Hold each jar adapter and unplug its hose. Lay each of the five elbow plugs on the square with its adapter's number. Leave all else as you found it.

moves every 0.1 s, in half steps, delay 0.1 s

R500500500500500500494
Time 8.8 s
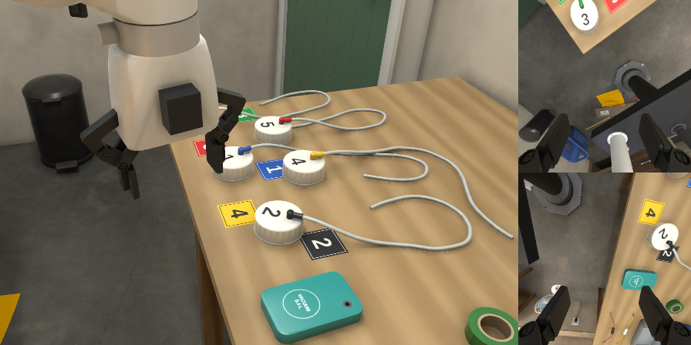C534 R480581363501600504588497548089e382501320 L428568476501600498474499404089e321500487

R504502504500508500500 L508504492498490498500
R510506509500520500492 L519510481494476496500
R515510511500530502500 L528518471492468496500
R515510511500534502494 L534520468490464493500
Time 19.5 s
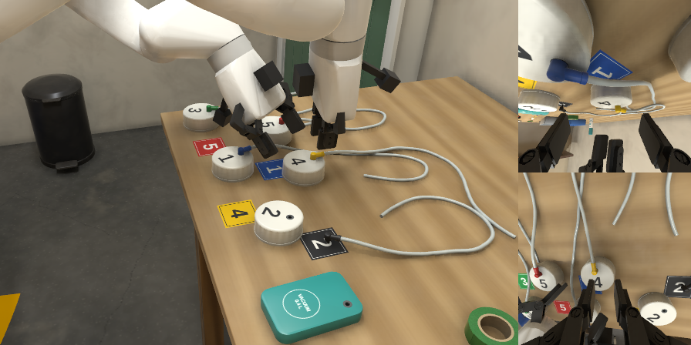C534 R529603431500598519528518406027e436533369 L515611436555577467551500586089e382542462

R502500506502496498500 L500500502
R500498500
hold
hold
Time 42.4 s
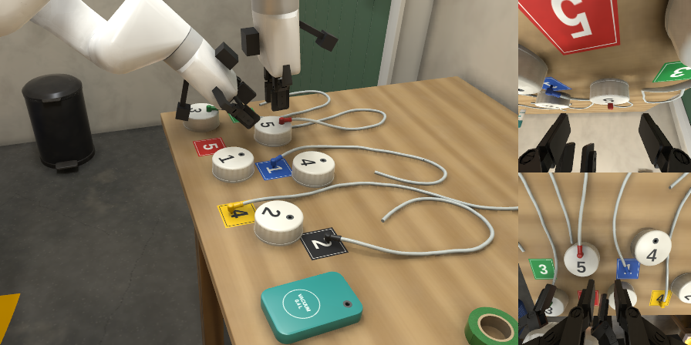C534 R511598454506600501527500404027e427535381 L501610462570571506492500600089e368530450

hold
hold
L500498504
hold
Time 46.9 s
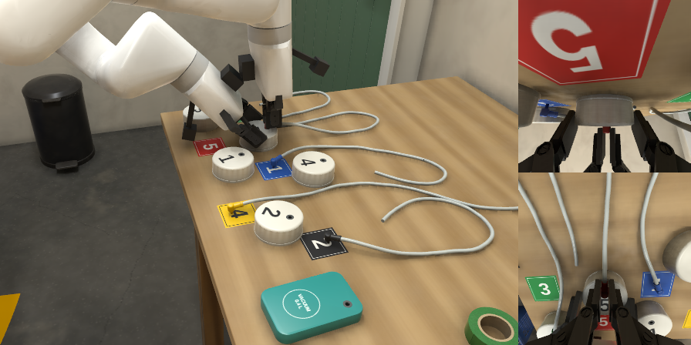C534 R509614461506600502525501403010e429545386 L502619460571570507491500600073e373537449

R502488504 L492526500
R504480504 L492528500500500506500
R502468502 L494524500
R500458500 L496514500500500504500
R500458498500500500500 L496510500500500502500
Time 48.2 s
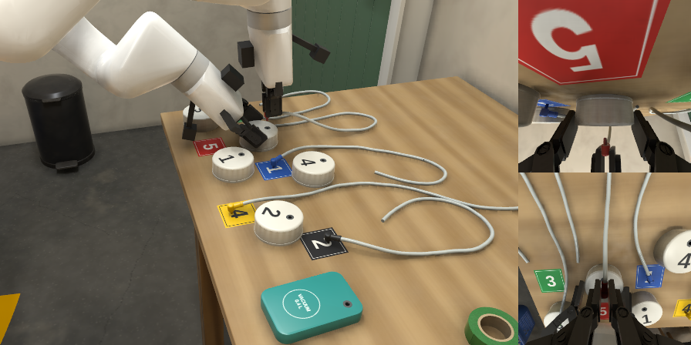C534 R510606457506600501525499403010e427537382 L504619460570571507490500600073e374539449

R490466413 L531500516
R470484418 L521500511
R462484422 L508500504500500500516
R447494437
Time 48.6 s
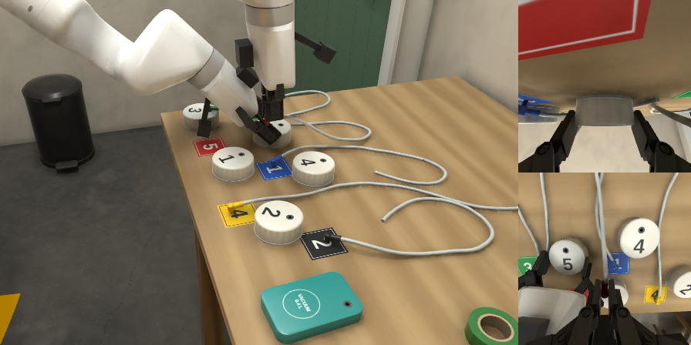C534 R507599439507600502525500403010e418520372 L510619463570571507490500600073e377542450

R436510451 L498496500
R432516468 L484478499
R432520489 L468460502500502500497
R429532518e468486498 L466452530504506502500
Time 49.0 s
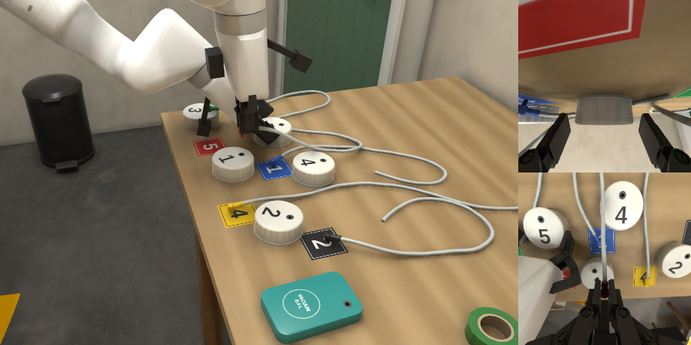C534 R495601431507600502525500403010e409511364 L507617463570571507490500600089e374537450

R434540545 L470464571510510505495
R442548567500498500500 L473480601514512507500
R456556578 L473484605514516507497
R470560583 L473492601514518509500
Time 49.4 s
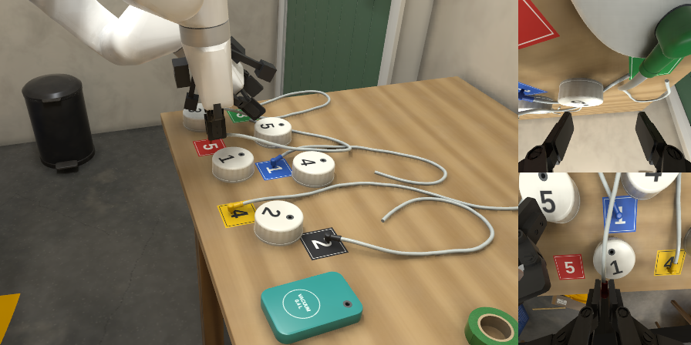C534 R482609440506600502525500403010e407514370 L501610477569572507498492600080e372527461

R482556577 L473492601516516509496
R492542548 L478494581516518509500
R499524518 L481496559514518507500
R502506502 L488498539510512505500
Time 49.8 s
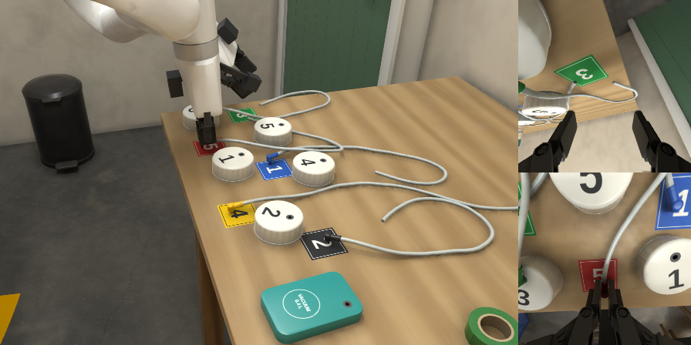C534 R478619452506600501526499403010e409520377 L497609493566575506510483598075e371523469

hold
R498504498
L500500500
hold
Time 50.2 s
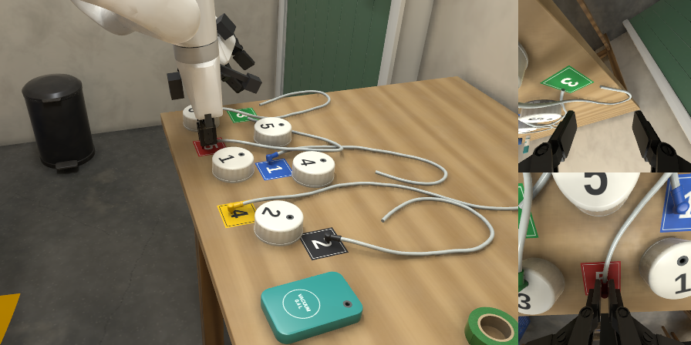C534 R479619453507600502526500403010e409520378 L495609498565576506515479597075e370522472

hold
R498504498498500500514
hold
R500502500500500500500
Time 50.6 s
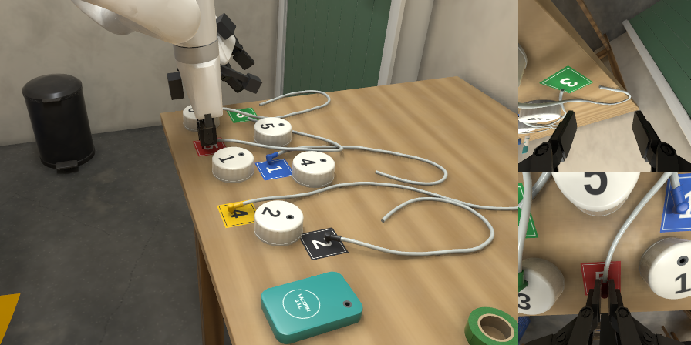C534 R479620453507600501526500403020e409520378 L495608498565576506515479597075e370522472

hold
R502492500500500500503 L500500500502502500496
R498456500500500500500 L500500500510512505500
R496414500500500500505 L498500498518522509495
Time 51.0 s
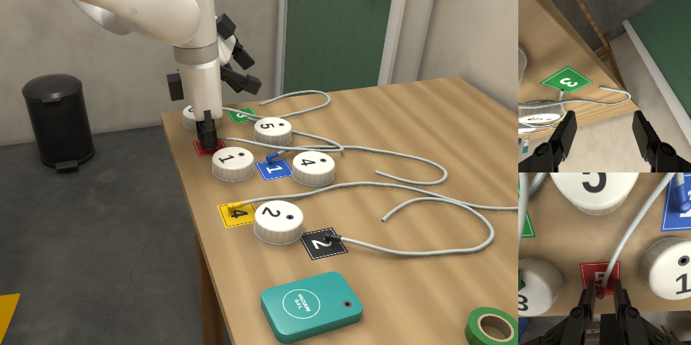C534 R479619453506600501526500403027e409519377 L495609498565576506516478596071e370522472

R498400502502500498500 L496498498521528511500
R496422502500500496506 L494498494523532511496
R494444500500500494500 L494498498523532511500
R496448504502500492505 L494498496521532513497
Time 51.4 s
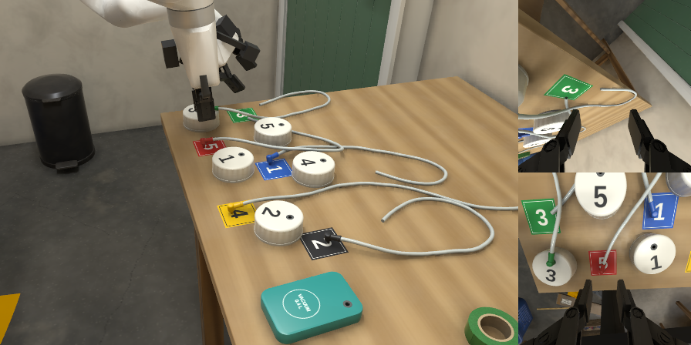C534 R478603453508600502526500403038e406515373 L494608498561579506534467588063e370521471

R494462504505500490500 L494496494521532513500
R492476506505498488505 L494494494521532511496
R492484506505498486500 L492496492519532511500
R496488506505498486505 L492498494519534511496
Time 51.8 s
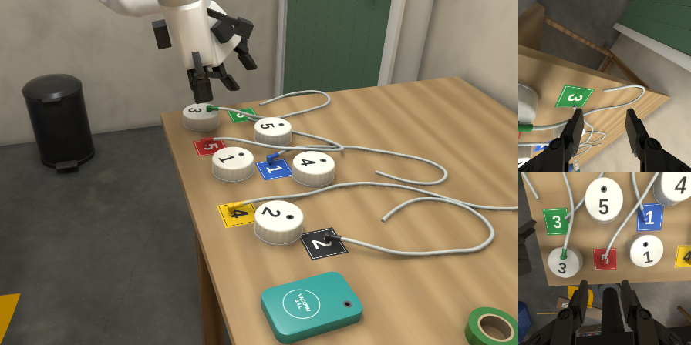C534 R476595454516599506527501404048e402511368 L493608496554584505559458569056e369520471

R496496506505498484500 L492496496519534511500
R493498510505498482505 L490498493519534511496
R491502510507498482500 L491498490517534513500
R493506510507498480505 L490498491517534513496
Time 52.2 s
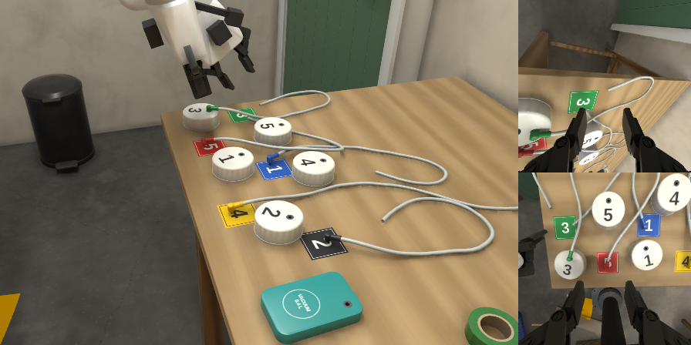C534 R476594455526596509528502404058e400509366 L492607495549587505574455550047e368519471

R496510508507498480500 L492496494515534511500
R493510510507498478505 L492496492515536511497
R493510510507498478500 L493496490515536511500
R491514510507498478506 L491496488515538511496
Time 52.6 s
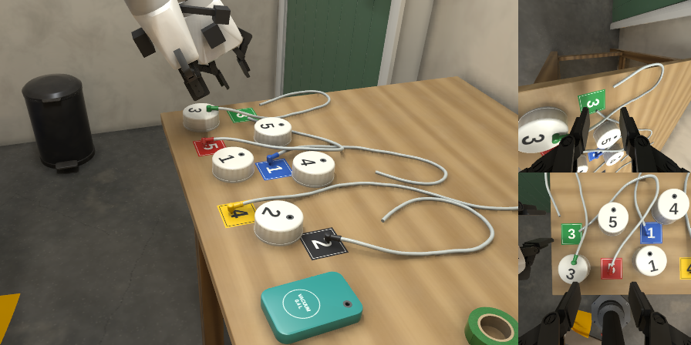C534 R474595457540590515529503404068e396508364 L490607494543590504588458521040e367519473

R491514512509498478500 L491498490515538511500
R493512512509498476505 L492496492513536511496
R493514512507498476500 L493498488513536513500
R491516514507498476505 L491500488513536513496
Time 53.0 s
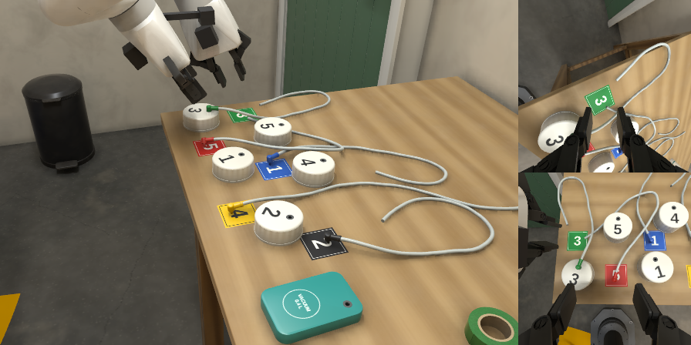C534 R473597459552583520531504405079e394508365 L488606492537593503593463495032e367518474

R493516514507498476500e471510527 L491498490511538511500
R493514514507498476505 L491498486511538511500
R493516514507498476500 L493496486511538511500
R493512516507498478500 L493496486509538510500
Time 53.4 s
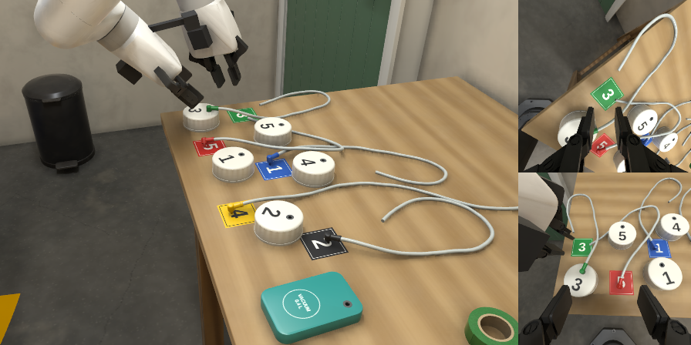C534 R471601462566571525533503406089e387510371 L486606488530595503589473464028e367518475

R493514516507498478500 L489500487509538510500
R491512518507498478500 L491498486509538510497
R491514516505498478500 L493496484507538510500
R493512516505500478500 L493498488507538510500
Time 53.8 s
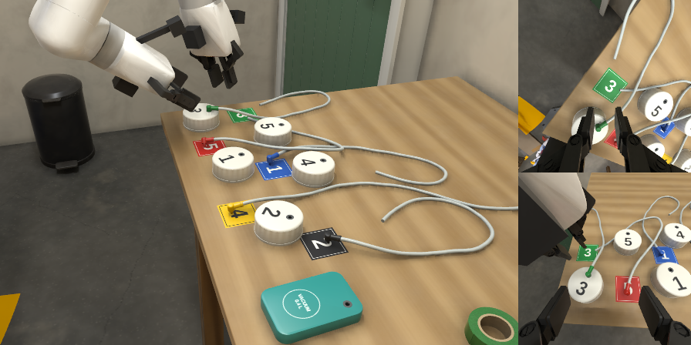C534 R470604465574561529535503406089e381514376 L484605486524597502580481442027e368518476

R493512514505500480500 L491500488507538510500
R491510516505500482500 L491498482507540510500
R493510514505500482500 L493496486505540510500
R491512514505500484500 L492498492505538510500
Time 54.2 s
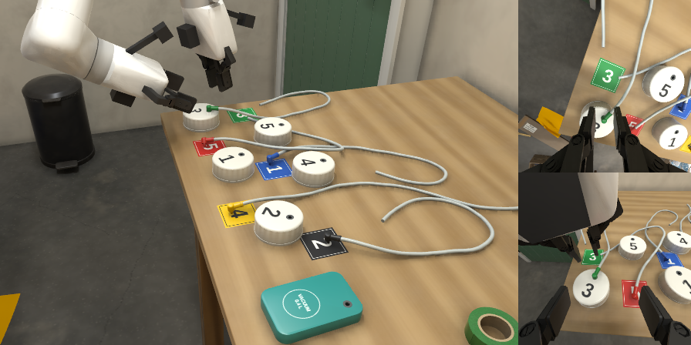C534 R468606469582547532536501407089e370522384 L483605482517599502559491420025e369519477

R491512514505500486500e467534520 L493498488503538510500
R495508512505500486500 L493498484503540510500
R491512512503498488500 L495498490503538510500
R491508514503500490500 L495500490503538510500
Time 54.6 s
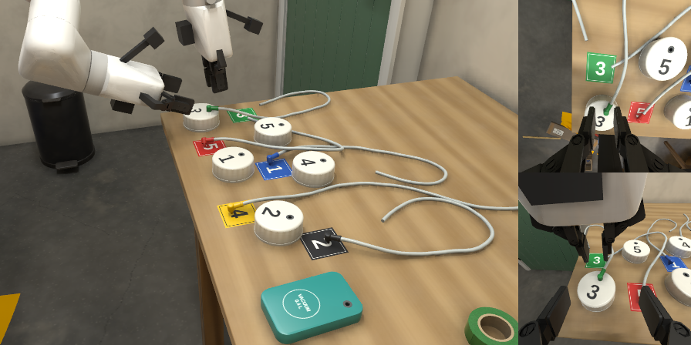C534 R466608471586538534537501407089e365528388 L481604480510599501535497406025e371521478

R495508510502500492500 L495498488501538510500
R493508510502500494500 L494498492501538510500
R496508508 L494500494499540510500
R496504508500500498500 L494500492499538510500
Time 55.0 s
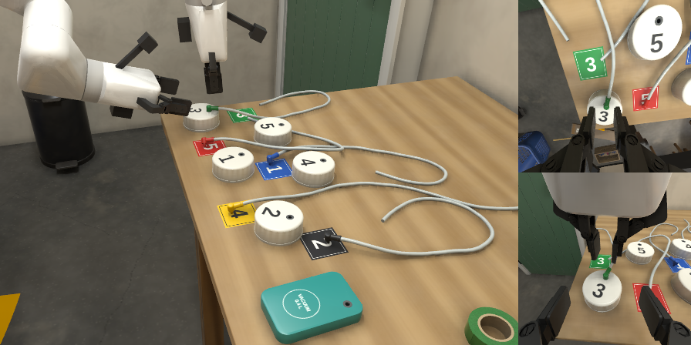C534 R465610473588533535537500407089e363531389 L480604478504600501508500400025e373523479

L498498496500522506500
L500498498500508502500
hold
R500500500 L500502500
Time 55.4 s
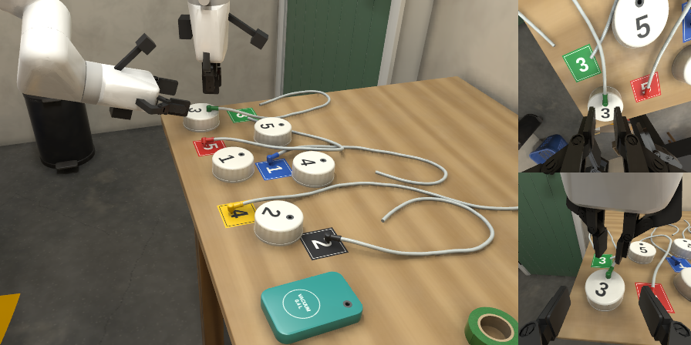C534 R465610474588533535537500407089e363532389 L479604477500600500494500400025e374524479

hold
R508510502 L500510500500498500497
R522526507500496500500 L498528502500496500500
R532540510 L498544502
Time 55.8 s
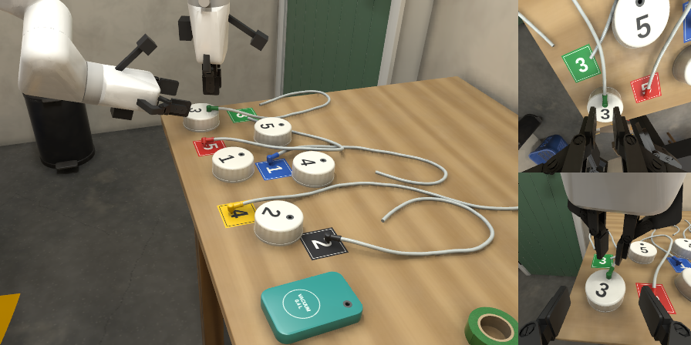C534 R467613475588533535537500407089e363534391 L479606477500600500495500400022e374524479

R532538510500496500500 L498546502
R524532509 L500532500500498500500
R516524505 L500524500
R508512504500500500472 L498518500
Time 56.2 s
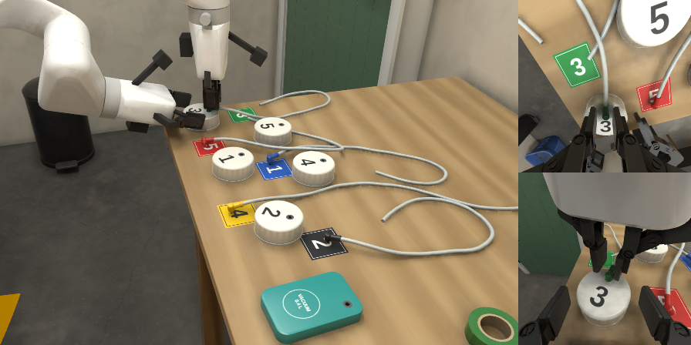C534 R472619476587533537539500408089e367540396 L479614478500600500497500400022e376526479

R504504502 L500510500
L502502500
hold
R500500500 L500502500500500500478
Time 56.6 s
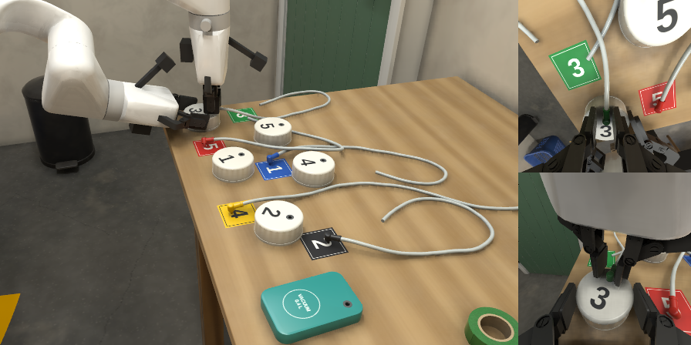C534 R472620477587533537539500408073e367540397 L479615478500600500497500400022e376526479

L500500500
hold
hold
R500502498
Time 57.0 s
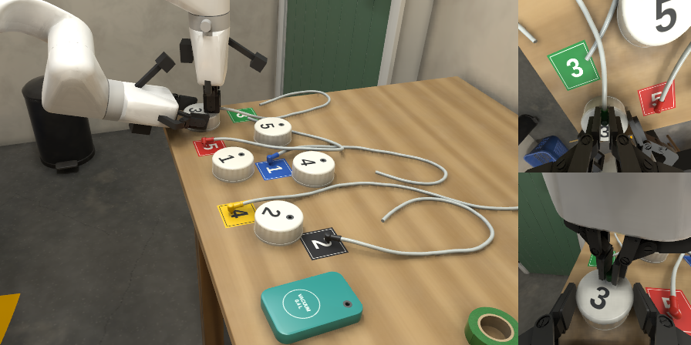C534 R472620477587533537539500408073e367540397 L479615477500600500496500400009e376526479

R496510496500500502500
R494520494498500502500 L500496502
R492522494 L504492502500500498500
R492524494498500504500 L506486502
R492526494 L506476502500500496500
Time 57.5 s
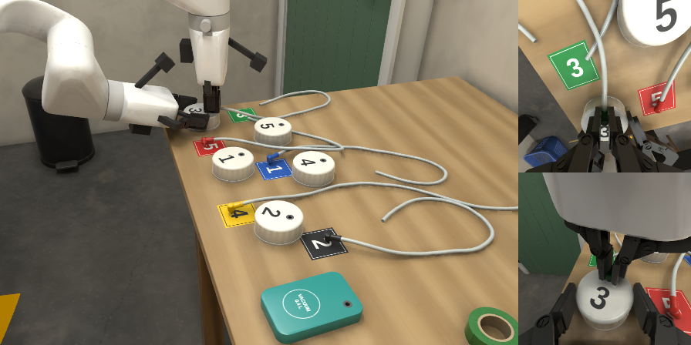C534 R472620477587532537539500408073e367541397 L479615477500600500496500400009e376526479

L508468502
R494518496 L504458502500500498500
R498510496498500504500 L500462502502500502500
R498508496498500502500 L492488498
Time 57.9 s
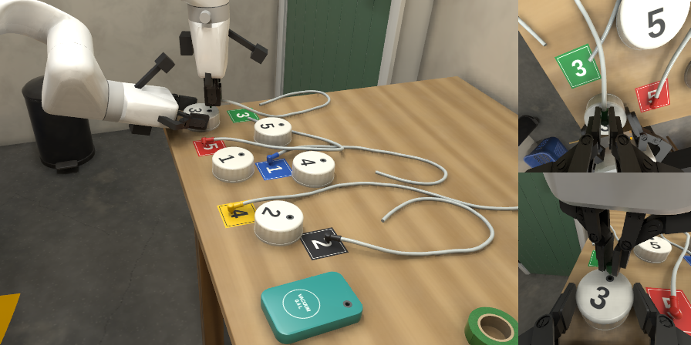C534 R472620477587532537539500408073e367540396 L480609478502600500497500400009e374525479

L496498496500500502500
hold
hold
hold
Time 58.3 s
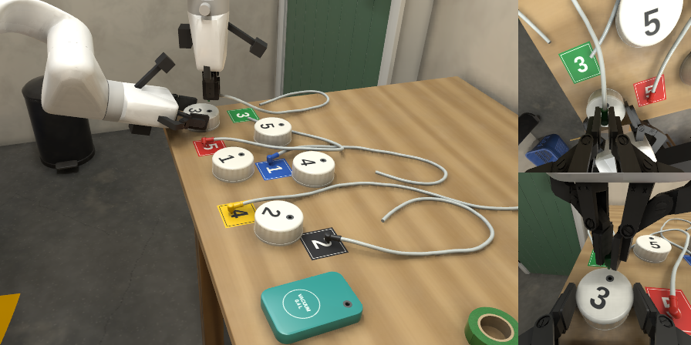C534 R472620477587532537539500408073e367540396 L479608478500600500497500400009e374525479

L500500500
R498508498498500502516 L504500502
R500504500 L525504517500506498500
R500496500500500500500e494502500 L546510532498512494500
R488470497 L554520541498516492500
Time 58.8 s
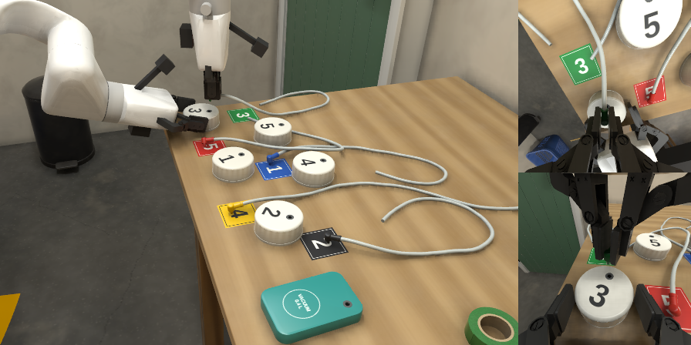C534 R472621476587533537539499408089e367541396 L482608479501600500494500400009e377528481

R469458488 L552524537499520490500
R463448482 L549528529499520490500
R467454474 L539532528498516492500
R474456469 L529534526
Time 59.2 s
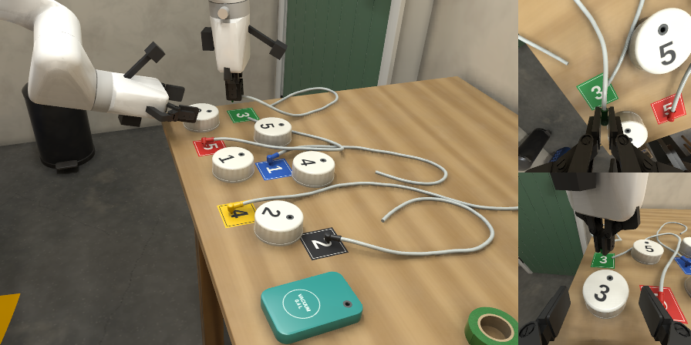C534 R467613474587533537540500408089e364535392 L491613486506600499482500402009e382535483

R473458471 L521532515
R478464469e482466461 L512526507500500498500
R481466473 L504520504
R489480483
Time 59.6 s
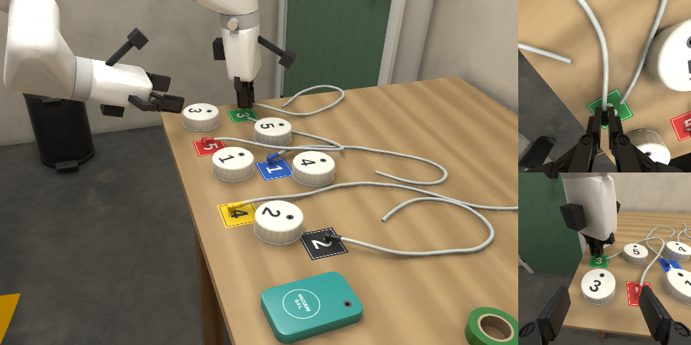C534 R462604467587533537540500408089e359524381 L496620490508600498479500402009e386541485

R498494492
hold
hold
hold
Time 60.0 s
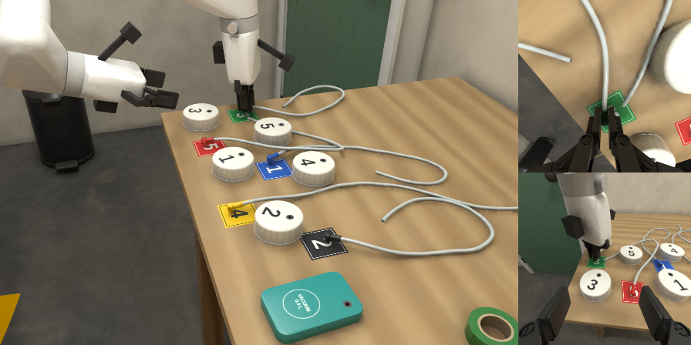C534 R461602466587533537539500408089e359524380 L496620490508600498479500402009e386541485

L500500500500500500514
hold
hold
hold
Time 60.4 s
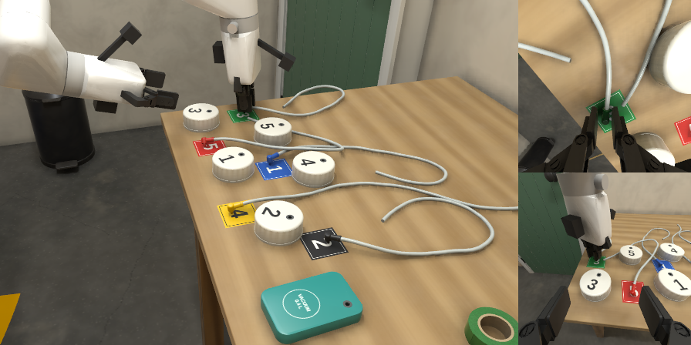C534 R461602466587533537539500408089e359524380 L496620490508600498479500402024e386541485

R498496494 L500476500500500500503
R497490484 L498434500
R493480472 L490402499500500498513
R490474465 L474408499
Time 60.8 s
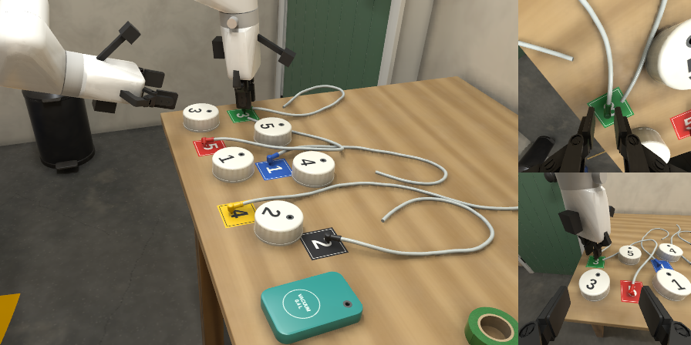C534 R460602464587533537539500408089e359522379 L496615490508600498479500402027e385539485

R490472459 L456434498500500502515
R492472458 L450446497
R490472459e496472454 L450452497
R492474464 L450468499
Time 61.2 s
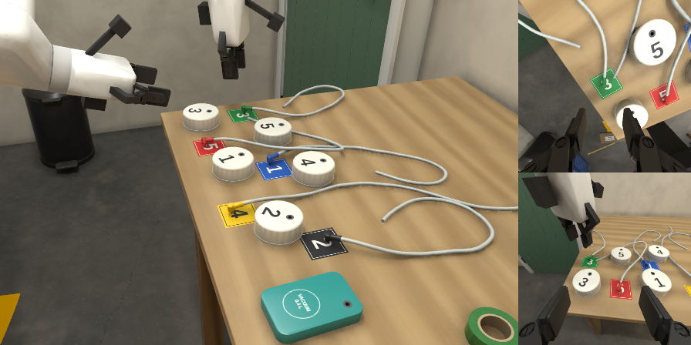C534 R458595456587533537540500408089e359514368 L487597489509600498479500402050e374524485

R493484472 L460482500
R499492486
L494498500
hold
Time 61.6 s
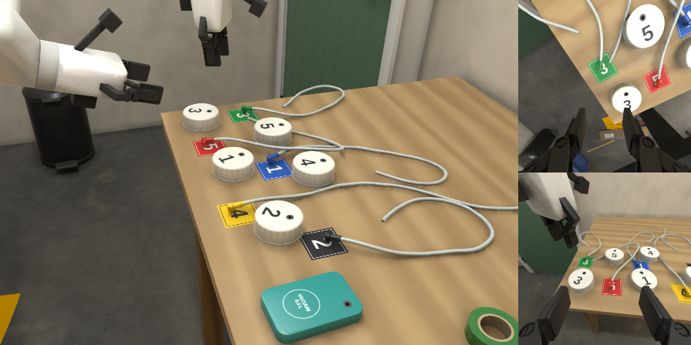C534 R457592451587533538540500408089e359512363 L481594489509600498479500402050e369519485

hold
hold
hold
hold
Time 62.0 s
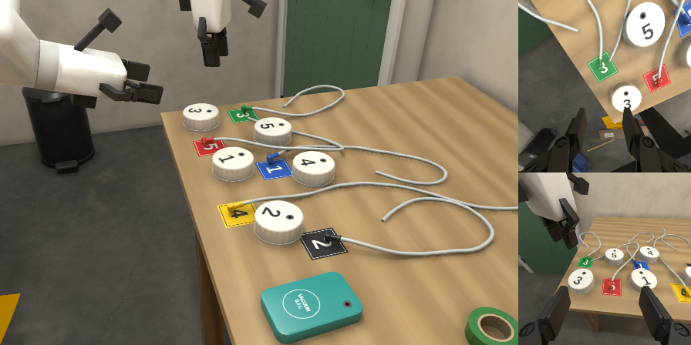C534 R457592451587533537539500408089e359512363 L481594489509600498479500402050e370520485

hold
hold
hold
hold
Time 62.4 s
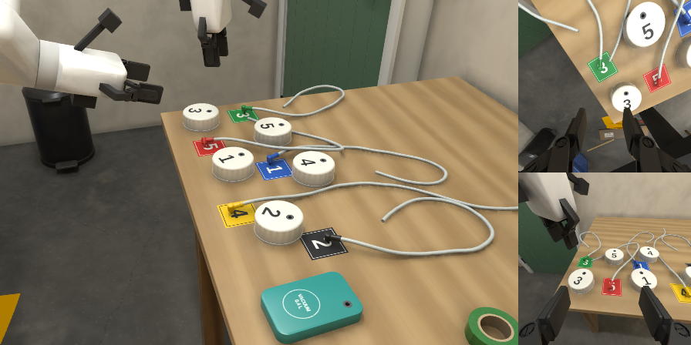C534 R457592451587533537539500408089e359512363 L481594489509600498479500402050e370520485

hold
hold
hold
hold
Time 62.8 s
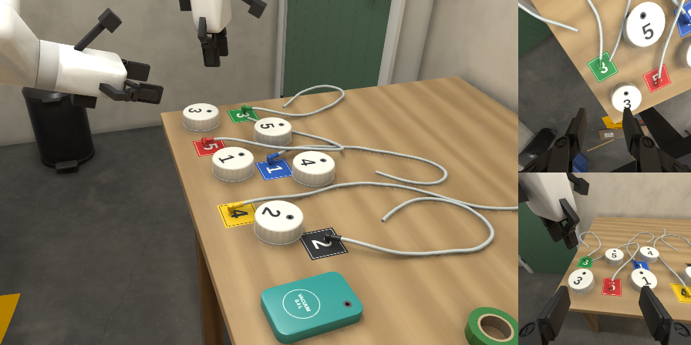C534 R457592451587533537539500408089e359512363 L481594489509600498479500402050e370520485

done
